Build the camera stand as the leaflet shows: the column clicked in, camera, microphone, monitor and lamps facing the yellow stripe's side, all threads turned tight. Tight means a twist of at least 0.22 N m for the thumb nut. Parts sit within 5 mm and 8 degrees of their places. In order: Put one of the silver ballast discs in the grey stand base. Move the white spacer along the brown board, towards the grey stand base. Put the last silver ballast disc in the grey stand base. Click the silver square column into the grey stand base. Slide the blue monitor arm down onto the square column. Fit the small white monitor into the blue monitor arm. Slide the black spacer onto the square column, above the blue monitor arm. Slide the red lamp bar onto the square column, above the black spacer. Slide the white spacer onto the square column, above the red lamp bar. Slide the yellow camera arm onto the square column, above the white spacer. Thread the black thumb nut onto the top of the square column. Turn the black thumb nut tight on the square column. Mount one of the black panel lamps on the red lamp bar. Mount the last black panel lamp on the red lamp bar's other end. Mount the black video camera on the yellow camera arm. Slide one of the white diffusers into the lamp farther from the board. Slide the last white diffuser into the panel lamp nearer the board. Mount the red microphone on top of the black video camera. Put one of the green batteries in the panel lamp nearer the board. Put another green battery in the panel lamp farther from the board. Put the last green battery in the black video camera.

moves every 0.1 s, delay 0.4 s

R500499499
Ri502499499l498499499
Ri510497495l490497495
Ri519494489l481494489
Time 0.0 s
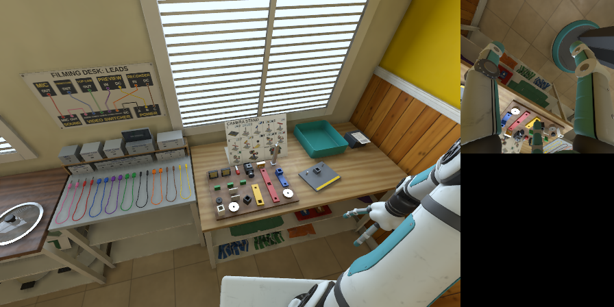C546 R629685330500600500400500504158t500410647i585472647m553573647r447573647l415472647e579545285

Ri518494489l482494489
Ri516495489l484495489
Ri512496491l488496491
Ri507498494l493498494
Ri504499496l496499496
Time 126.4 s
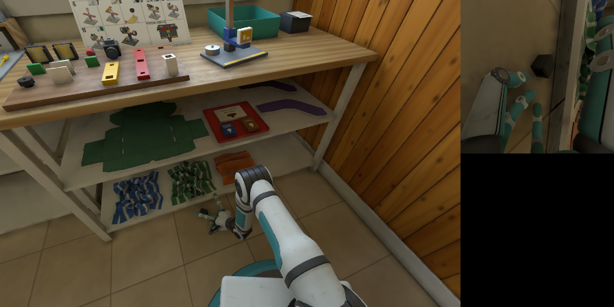C546 R475763385442556559545462581108t500465647i612464629m568595630r480528646l490497647e515626338

R500499500
hold
hold
R495500502
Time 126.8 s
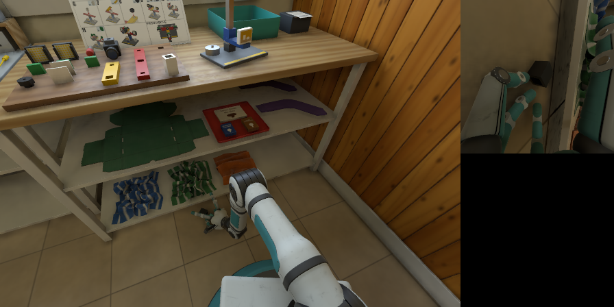C546 R471764387442556560546462580108t500465647i612464629m568595630r480528646l490497647e512628337

R490500504
R489500505
R489500504
R489500504
R489499504
R491499504
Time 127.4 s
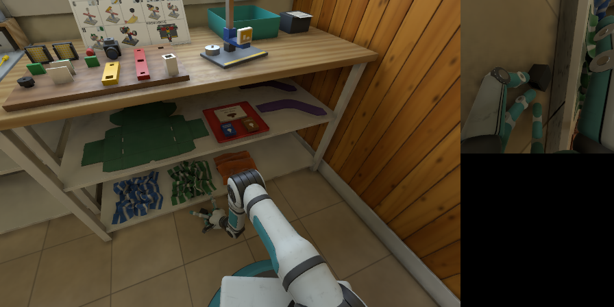C546 R468764388442556560546461580108t500465647i612464629m568595630r480528646l490497647e511628337

R493499503
hold
R499499500
hold
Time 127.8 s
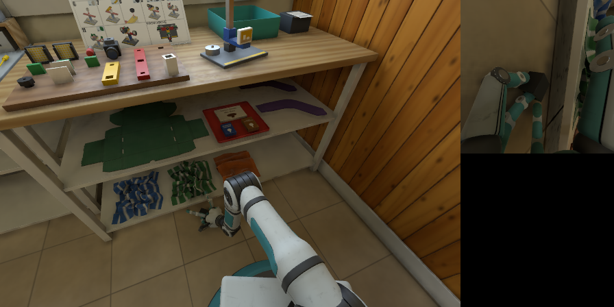C546 R464765390442556560546462580108t500465647i612464629m568595630r480528646l490497647e508629335

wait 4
R500498501
hold
hold
hold
Rt500510500r505494501
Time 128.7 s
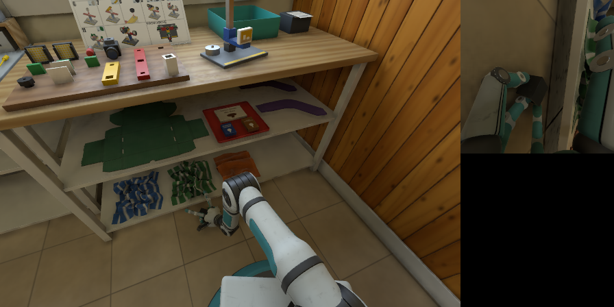C546 R462765391442556560546462580108t500465647i612464629m568595630r480528646l490497647e507630335

hold
Rr504494501
Rr504493501
Rr505493500
Rt500502499r505492499
Rt500503499r506491498
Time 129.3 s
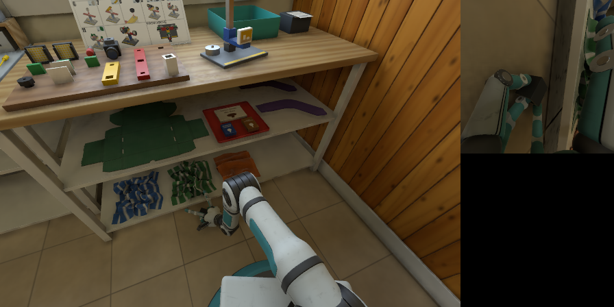C546 R462764391442556560546462580101t500472647i612464629m568595630r483524647l490497647e507630335

Rt500505498r506490497
Rt500506498
Rt500508498
Rt500509497
